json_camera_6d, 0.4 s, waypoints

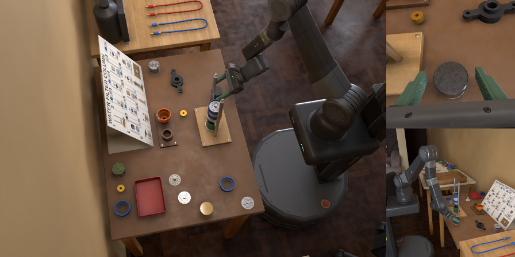R 110 -173 1698, -74 41 54, -20 -89 41, 74. Base. Camera 1499, 3 -43 -90
{"arm": {"position": [0.110, -0.173, 1.698], "rotation": [-0.647, -0.198, -0.736, -0.196, -0.890, 0.412], "gripper": 0.074}, "base": [0.000, 0.000, 0.000]}

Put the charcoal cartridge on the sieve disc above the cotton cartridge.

{"arm": {"position": [0.109, -0.165, 1.714], "rotation": [-0.649, -0.204, -0.733, -0.188, -0.890, 0.415], "gripper": 0.074}, "base": [0.000, 0.000, 0.000]}
